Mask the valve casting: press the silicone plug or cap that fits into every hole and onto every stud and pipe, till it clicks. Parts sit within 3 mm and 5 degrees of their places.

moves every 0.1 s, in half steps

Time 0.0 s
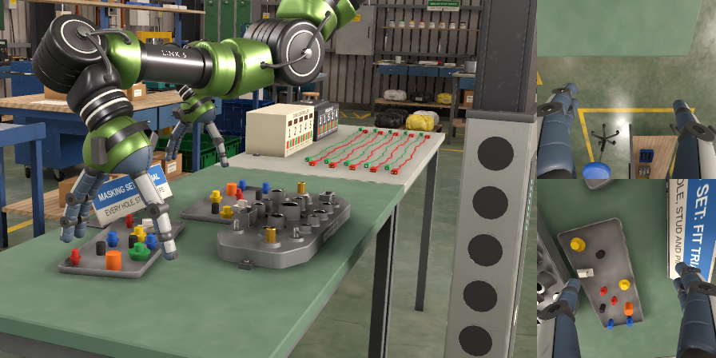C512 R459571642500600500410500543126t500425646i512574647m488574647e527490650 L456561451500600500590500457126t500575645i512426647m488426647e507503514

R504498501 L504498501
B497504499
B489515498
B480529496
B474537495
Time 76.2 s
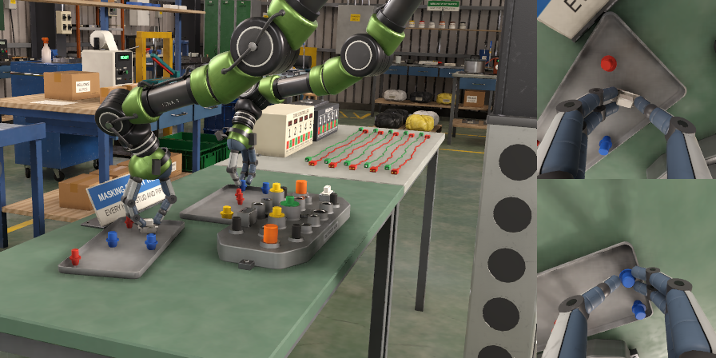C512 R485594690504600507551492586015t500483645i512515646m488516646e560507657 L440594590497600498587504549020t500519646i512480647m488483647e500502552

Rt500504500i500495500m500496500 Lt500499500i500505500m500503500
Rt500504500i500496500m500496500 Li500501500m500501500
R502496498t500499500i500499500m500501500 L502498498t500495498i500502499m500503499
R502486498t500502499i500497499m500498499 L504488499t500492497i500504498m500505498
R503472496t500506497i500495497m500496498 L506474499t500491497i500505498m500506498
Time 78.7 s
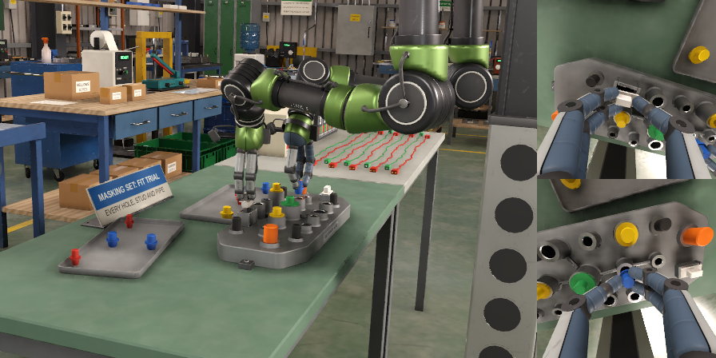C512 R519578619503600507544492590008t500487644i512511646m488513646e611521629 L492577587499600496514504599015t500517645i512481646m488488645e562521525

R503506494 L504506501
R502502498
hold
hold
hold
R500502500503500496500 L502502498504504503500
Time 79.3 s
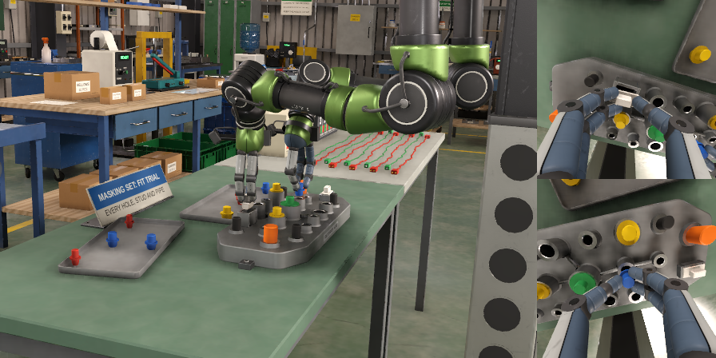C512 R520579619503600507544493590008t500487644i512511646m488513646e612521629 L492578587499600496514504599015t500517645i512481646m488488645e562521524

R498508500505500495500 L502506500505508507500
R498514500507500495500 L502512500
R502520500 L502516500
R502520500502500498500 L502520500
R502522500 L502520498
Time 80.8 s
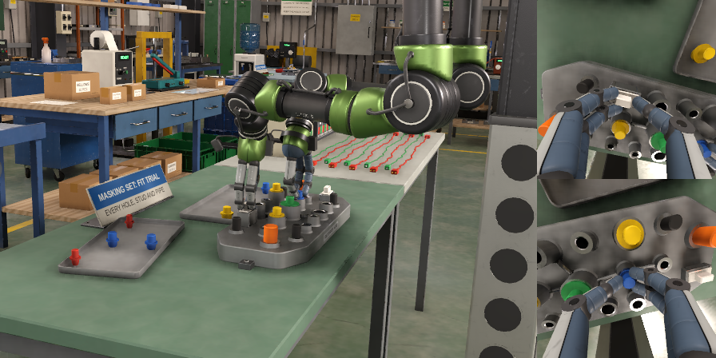C512 R519584619506599510544489589008t500488644i512512645m488513645e609522629 L492582588495600499518502598015t500517645i512481646m488488645e563521524

R502492500 L502492498
L502492498
hold
hold
Lt500494498i500507498m500503499
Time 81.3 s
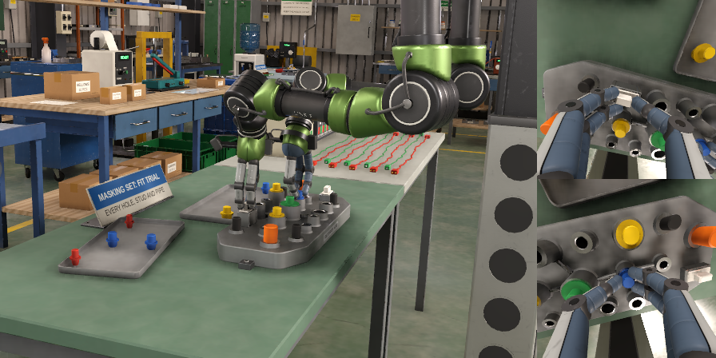C512 R519583619506599509544489589008t500487644i512511646m488513646e610522629 L492582587496600498518502598012t500515644i512482646m488489645e563521523

Li500508498m500503499
Rt500505498i500497499m500496499 Lt500496498i500506498m500502499
R502498500t500502500i500499500m500499500 L502498498t500499500i500502500m500501500
Rt500499500i500501500m500501500 L502496498t500501500i500499500m500499500
R502490500t500498500i500502500m500502500 L502488498t500502500i500497500m500497500
R500480500t500497500i500503500m500503500 L500476498t500503500i500496500m500496500
R490468499t500497500i500503500 L485468490500498500500m500496500
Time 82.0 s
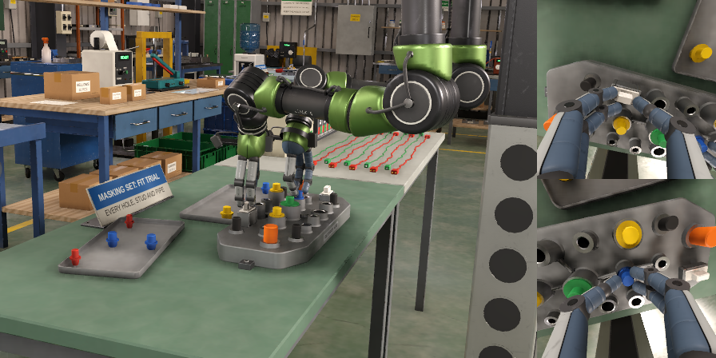C512 R519581619506599509544489589013t500484645i512513646m488515646e610522629 L492580587496600499517502598018t500518645i512479647m488486645e564521523

R476462500t500497500i500505500m500503500 L464466481498496500500t500501500i500501500
R447466500t500497500i500505500m500503500 L434474466498492500500t500501501m500496501
R423474501498500502500t500497500i500504500m500503500 L412488455496488497500t500501500
R403488502i500503500 L395502446496484497500t500502500m500497501
R394498503495500503500 L385512441494482497500t500501500i500501500m500498501
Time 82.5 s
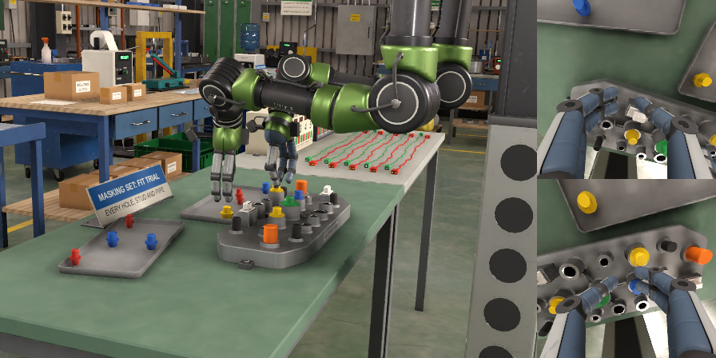C512 R507576619506599508544490589022t500480645i512519646m488519646e600522629 L478577580497600497511503599022t500520645i512480647m488482646e558522528

R391508502 L384518438494480499500
R393516502495498503500m500501500 L384524438494480499500
R396524503497498506500 L388528439496480499500
R403532502 L391532442496480499500
R417540502497500506500 L404534450496484497500
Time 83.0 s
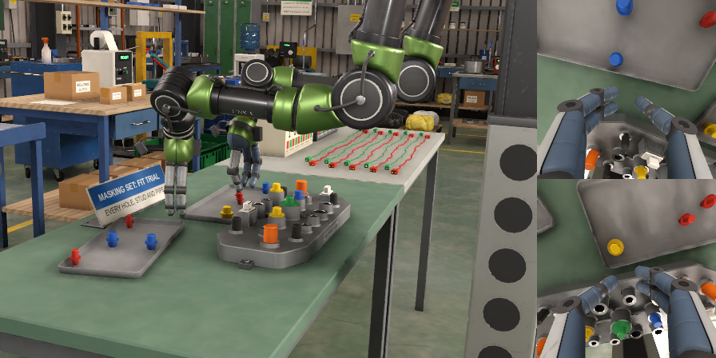C512 R487581620504600506543493590023t500480645i512520646m488520646e580519630 L456582569500600494498506600022t500520645i512481647m488481647e542521533

R433544502 L419534458496486499500
R457542502 L442532469
R478534501498500502500 L462528480
R492522501 L483520489
R500512500 L495512495
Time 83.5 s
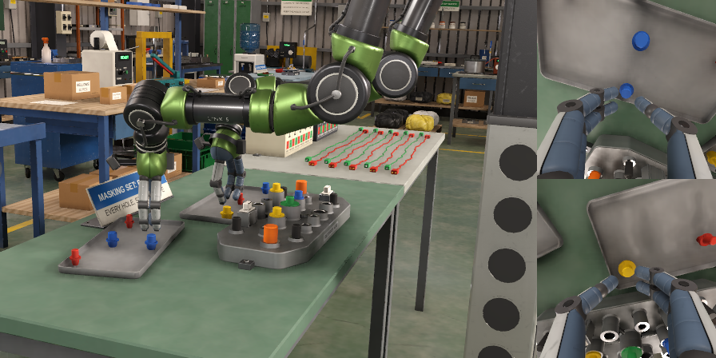C512 R479588620503600505543494590023t500480645i512520646m488520646e571517630 L446588564501600493493507599022t500520645i512481647m488481647e532519534

hold
R502502500
hold
hold
hold
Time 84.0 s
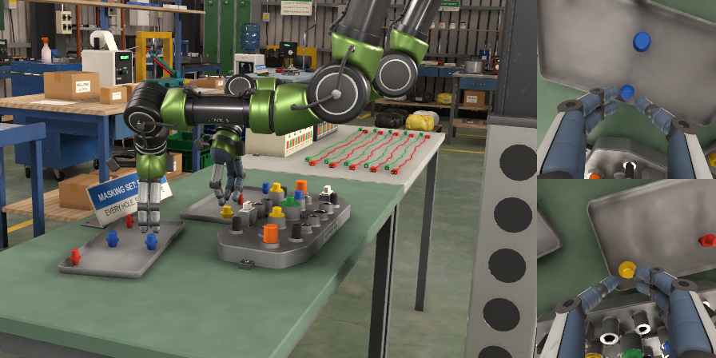C512 R479588620502600505543495590023t500480645i512520646m488520646e571517630 L446588564500600493493507599022t500520645i512481647m488481647e531519534

hold
hold
hold
R504498501
L504498503
R504498501
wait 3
R504508503 L502506500
R504518503 L502516500498498498500
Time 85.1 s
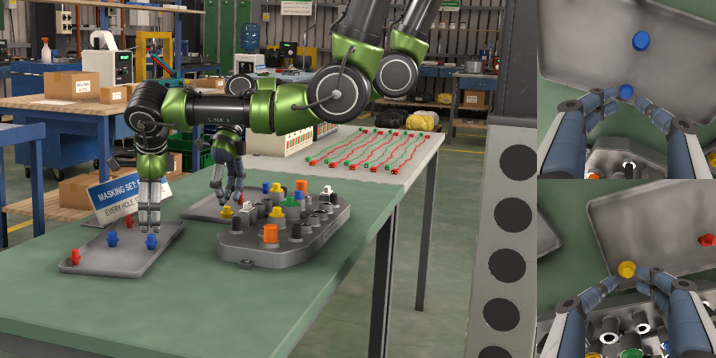C512 R479588620502600505543495590023t500480645i512520646m488520646e571517630 L446589564500600493493507599022t500520645i512481647m488481647e532519534

R502526502 L502524500
R502526502 L502526500
R502522502 L502524502500500500500
R502518500t500503500i500497500m500496500 L502518500t500497500i500505500m500504500
R502512500i500496500 L502512500t500496500m500505500
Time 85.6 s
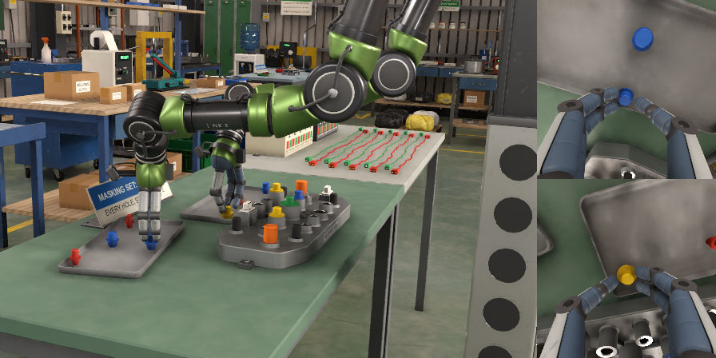C512 R479593620503600505543495590022t500480645i512519646m488519646e570516630 L446593564501600492493508599021t500520645i512481647m488482647e530519535

Rt500504500m500496500 L502506500t500496500i500506500m500505500
Rt500504500i500496500m500496500 Lt500496501i500506500m500505500
Ri500496500m500496500 Lt500496501m500505500
R504500501t500504500m500496500 Lt500495500
R504498501i500496500m500496500 L504496501t500497499i500503499m500502499
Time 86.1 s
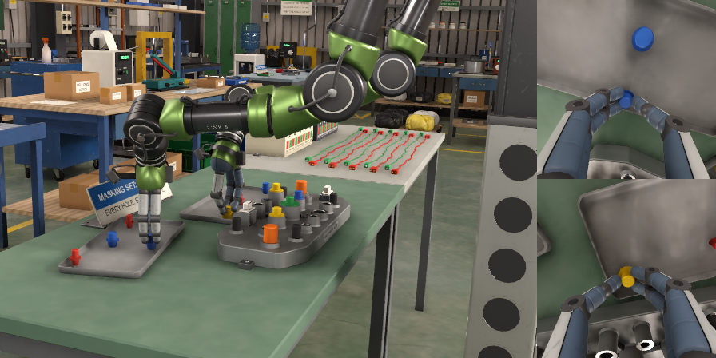C512 R479594620502600505543495590011t500485645i512514646m488514646e569516630 L446594564501600492493508599010t500514646i512488647m488488647e530519535

R504486501t500501500i500499500m500499500 L504486501t500495497i500506498m500504498
R506472499t500503499i500498499m500497499 L508472501i500505497
R517452494t500506497i500495498m500495498 L524456502t500494498i500507498m500506498
R536436487t500507497 L548448505500502500500t500494498i500506498m500506498
R566428477500498500500t500508497i500494498m500494498 L580444508500504500500
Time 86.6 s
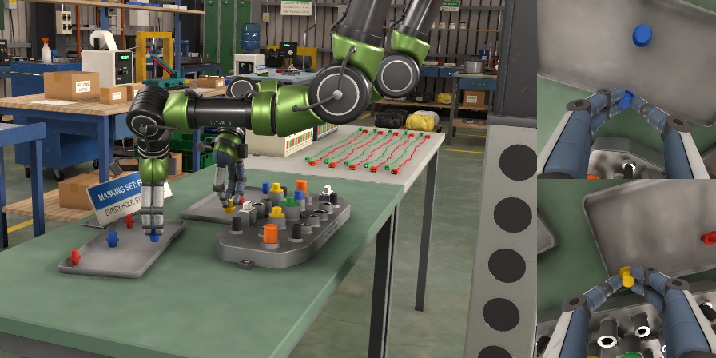C512 R481589620502600505543495590009t500487644i512513646m488512646e573517630 L448589564501600492493508599007t500514645i512490647m488489647e533520534

R596426468500496500500 L607444512t500493497
R619432461500494500500i500494498 L628446513500506500500
R632440455500494500500t500506498 L639450514500506500500t500492497i500506498m500506498
R638452454500494500500 L645458515500508500500t500492497i500507497m500507497
R641464450500492500500 L648466514m500508497
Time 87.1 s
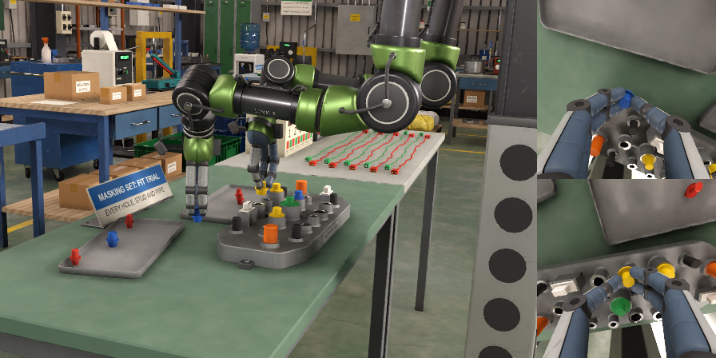C512 R501576612501600505541495591008t500487645i512512646m488512646e594522629 L471579567500600492497508600007t500513645i512490647m488489647e555522530

R643478450 L646474513500506500500
R639492452500494498500 L642482513500506498500
R623514459500494498500 L629496513500506498500
R600532466 L612510510
R566542477 L578522507500504500500
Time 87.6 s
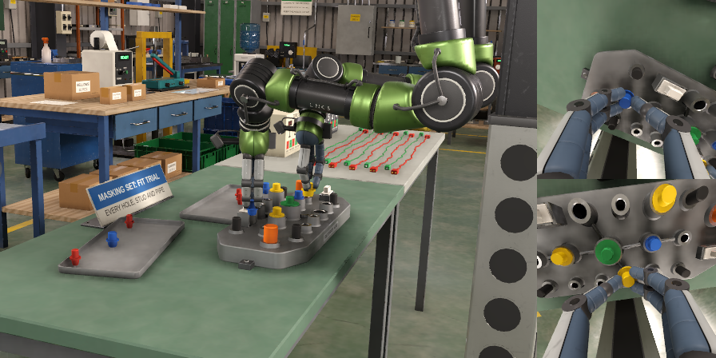C512 R526576604502600506537494593008t500487645i512512646m488512646e616521632 L497577569500600492500508600007t500513645i512490646m488489646e575519520

R538540487498498500500 L548528503
R517530494 L522524501
L508516499
R502508498
hold
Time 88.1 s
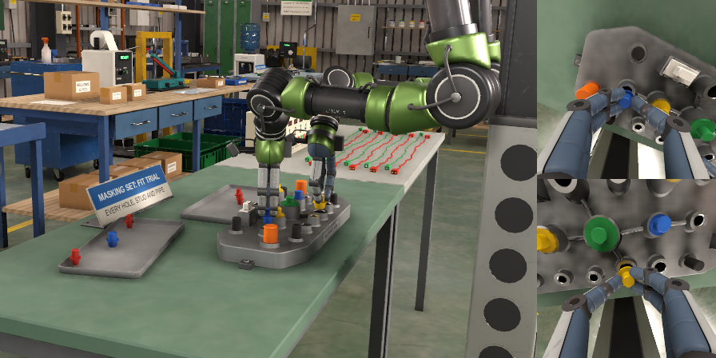C512 R531581602502600505536495593008t500487645i512512646m488512646e621520633 L502581570500600492502508600007t500513645i512490646m488489646e579518517

R502502500
L502500500
L502500500
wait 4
R498500498 L500500500
hold
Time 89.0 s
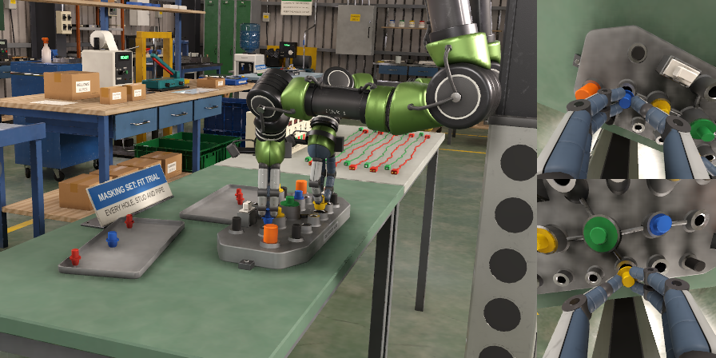C512 R531581602502600505536495593008t500487645i512512646m488512646e620520633 L503581570500600492502508600007t500513645i512490646m488489646e579518517

hold
hold
hold
R502502500500500498500 L500504498500500498500
R502504500501500496500 L501510496
R502512500 L501516496
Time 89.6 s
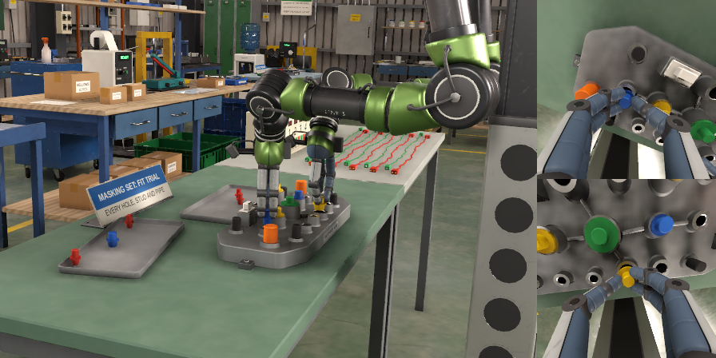C512 R530582602502600505536495593008t500487645i512512646m488512646e620520633 L502582570500600492502508600007t500513645i512490646m488489646e578518517

R500516500 L503520496500500498500
R502520500 L502522498
R502522500 L502522500
R502524498 L502524500
R502528498 L502526500
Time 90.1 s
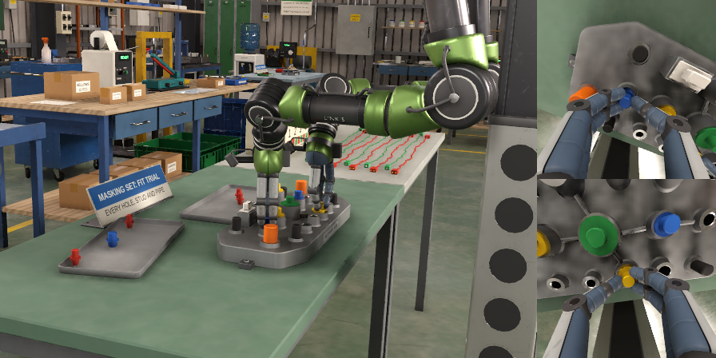C512 R530585602504600505536494593008t500487645i512512646m488512646e619520633 L502586569501600492502508600007t500513645i512490646m488489646e578518518

R502528498 L502526500
R502532500 L500532500
L500532498
R500528500498500498500 L500528498
R500518500 L500518498
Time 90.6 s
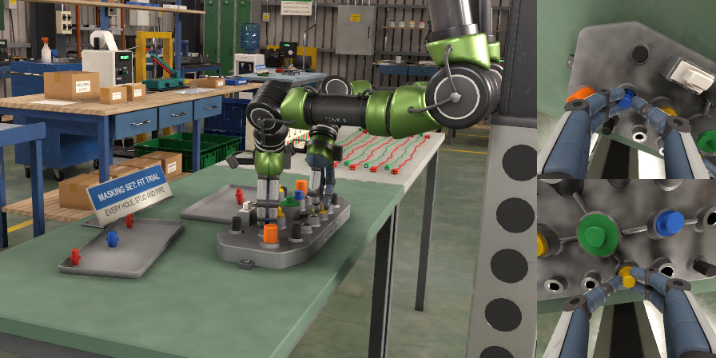C512 R530586602502600505536494593008t500488644i512513645m488513645e618520632 L502586569500600492502508600007t500513645i512489645m488489645e577518518

R502506502 L500508498
R502498502 L500500498
R502494500 L500496498
R502492500 L502494500
hold
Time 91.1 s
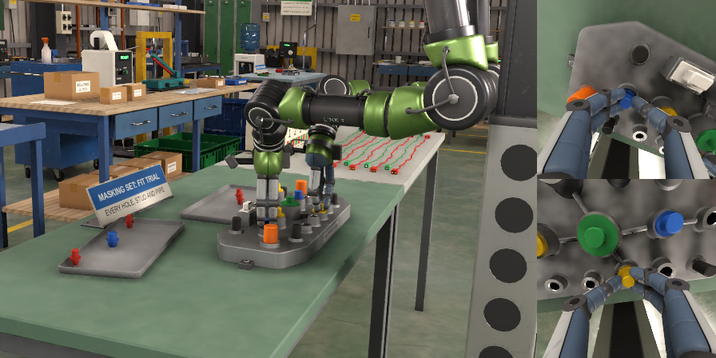C512 R530586602504600505536494593008t500487645i512512646m488512646e619521633 L502586569501600492502508600007t500514645i512490646m488489646e578518518

hold
Lt500493498i500504499m500505499
Rt500508497 Li500505498m500506498
Lt500492497i500506498
Rt500506498i500496499m500495498 Lt500493497i500505498m500505498
R500498500t500502499i500499499m500498499 L500498498t500498499i500502499m500502499
Rt500499500i500501500m500501500 Lt500501500i500499500m500499500
R502488500t500498500i500502500m500502500 L500488498t500502500i500498500m500498500
R502476502t500497500i500503500m500503500 L498476498t500503500i500496500m500496500
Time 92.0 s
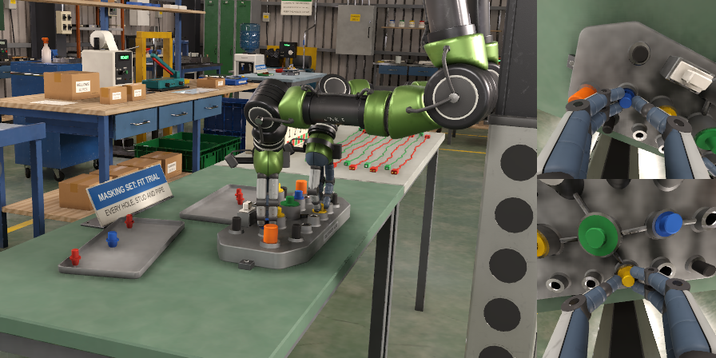C512 R530585602504600504536495593012t500485645i512514646m488514647e619520632 L502585569501600492502508600010t500516646i512489647m488487647e578518518

R495462507t500497500i500503500m500503500 L479466491500498500500
R485454518502502500500m500503500 L456466483t500503500i500495500m500496500
R466452537 L423472473500496500500t500501500
R449456559502504498500t500499500i500501500 L396480463498494500500
R434466575502506498500 L377488456498494500500
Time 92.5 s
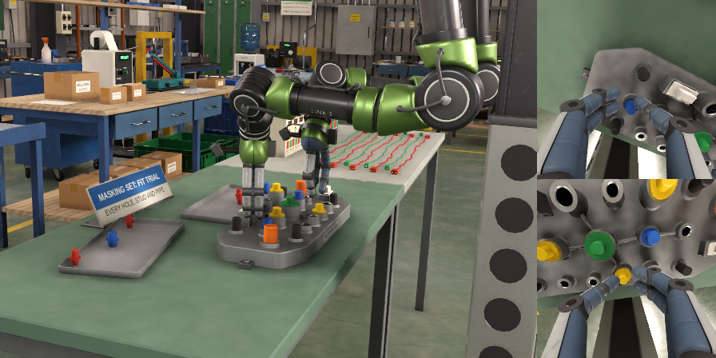C512 R527577606503600505537494593018t500482645i512517646m488517647e616521631 L493580566501600492500508600018t500518646i512483647m488483647e573520523

R427474584504508499500i500501500 L368496450498492500500
R422484588504508501500 L364500450498492502500
R422490590506508501500 L364502448498492502500
R422496590504508501500 L366504450496492501500
R424500590506510499500 L366504450496492501500
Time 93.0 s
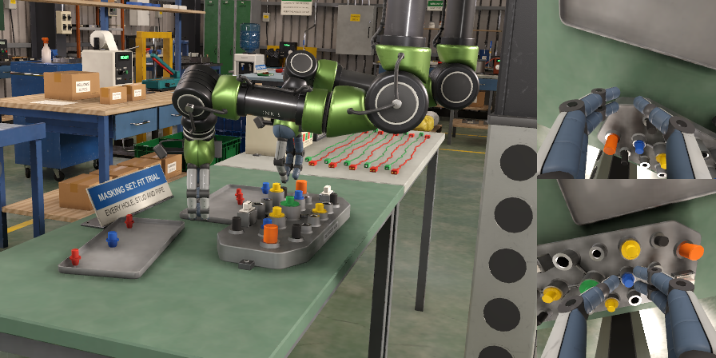C512 R512574623504600507541492591019t500482645i512518646m488517647e603522629 L467580557502600491495509599018t500518646i512483647m488483647e552522530

R424504590504510499500 L366508450496490501500
R424510590504510499500 L366510450498490502500
R424516588504508501500 L366512450498490502500
R424522588504508501500 L366512450498492502500
R427530584504508501500 L368514450498492502500
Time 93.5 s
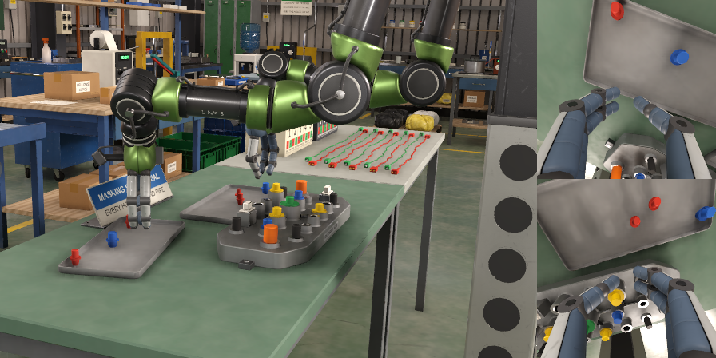C512 R497576640506599509547490588019t500482645i512518646m488517647e587521632 L441582547503599490489511599018t500518646i512483647m488483647e528518531

R432536579504508501500 L372516451498494502500
R443544569504506501500 L385520457498494502500
R456548554504506501500 L402520463498494502500
R472544536 L429520473
R487536520 L454520481
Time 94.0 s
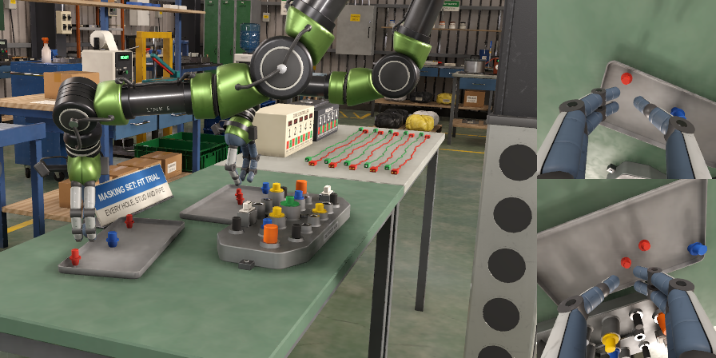C512 R486585652507599510550488585019t500482645i512518646m488517647e574517637 L419587539503599489485512598018t500518646i512483647m488483647e505509529

R497524510 L477514489
R501514504 L491508495
hold
R502502500
hold
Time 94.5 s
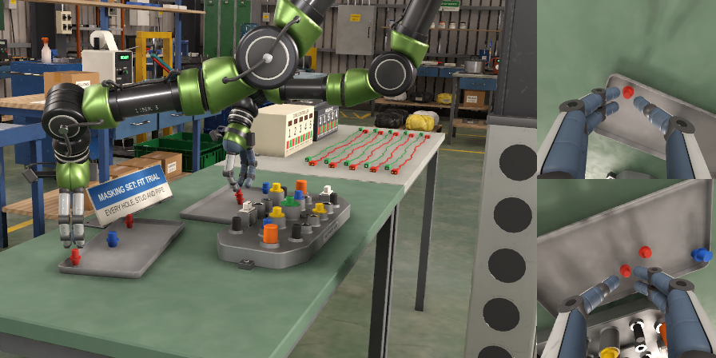C512 R485588654506599511551487585019t500482645i512518646m488517647e573517638 L416589538503599488484512598018t500518646i512483647m488483647e500506529

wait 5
R504498501 L504496503
hold
hold
L504498501
hold
hold
R504510501 L504506501500500502500
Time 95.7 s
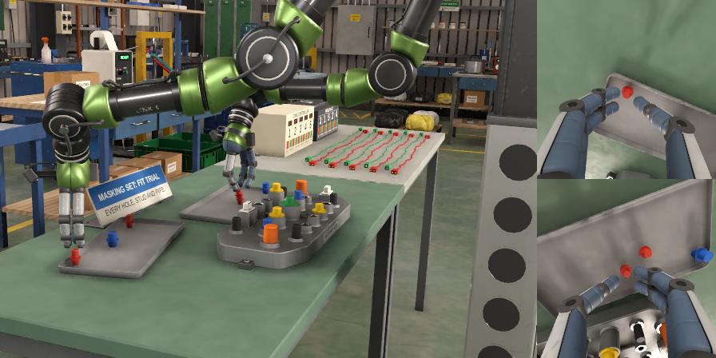C512 R485588654506599511551487585019t500482645i512518646m488517647e573517638 L416589538503599488484512598018t500518646i512483647m488483647e501506529

R504520501 L504514503
R504528501 L504522503
R502528500 L502524502
R502524500 L502522502
R502518500t500504500i500496500m500495500 L504516503t500495500i500504500m500505500
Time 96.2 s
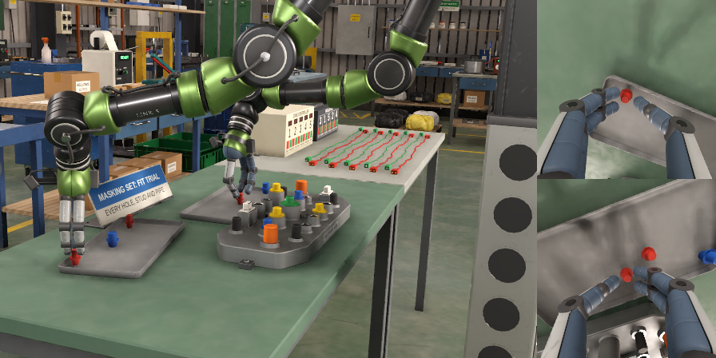C512 R485593654506599511551487585019t500482645i512518646m488517647e572517638 L416593538502599488484512598018t500518646i512483647m488483647e499505529

R502512500i500495500m500494500 L504510501i500505500m500506500
Rt500504500m500494500 L504506501t500494500i500505500m500506500
Rt500504500i500495500m500496500 Lt500498500i500502500m500502500
Rt500502499i500498499m500497499 Lt500496498i500503499m500504498
Rt500505498i500496498m500495498 Lt500498500i500503500m500502500
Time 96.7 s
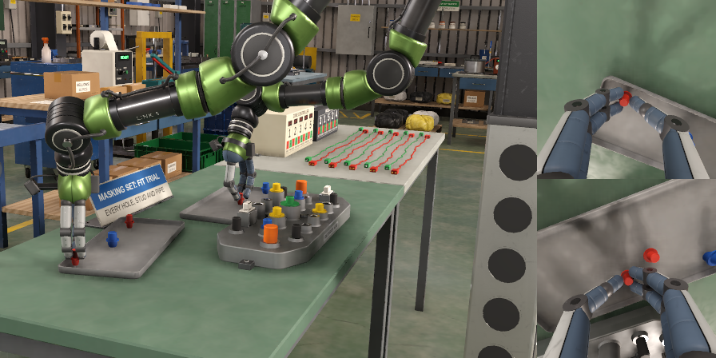C512 R485594654506599511551487585007t500487645i512511646m488511647e571516638 L416594538502599488484512598006t500512645i512488646m488489647e499504529

Rt500501500i500499500m500499500 L502496500t500497499i500502499m500503499
R504494501t500503499i500498500m500497499 L504484501t500495498i500504498m500504498
R504486501t500505498i500495499m500495498 L508472503t500492497i500505498m500506498
R504476499t500507497i500494498m500494498 L527462510t500494497m500505498
R505468497 L550458517500502500500t500497499i500503499m500503499
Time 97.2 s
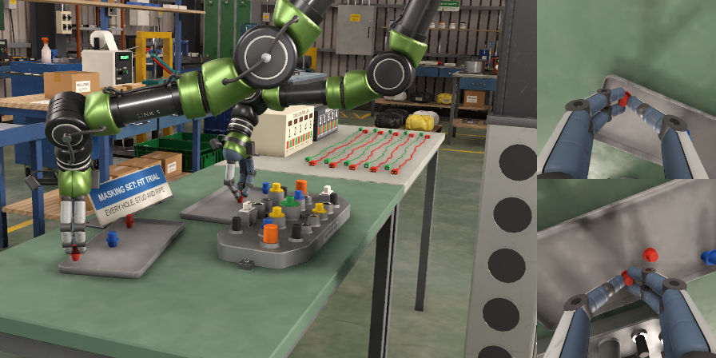C512 R485593654506599511551487585001t500490644i512510646m488507645e572517638 L417592539502599488484512598001t500509644i512490646m488492646e501506529

R508462485 L582458530500504500500t500497499
R514460474498498500500 L606460538t500496499m500503499
R520462462 L625462545500506500500t500495498i500504499
R523466455500496500500 L632466548500506500500m500504499
R523468451 L638470549500506500500
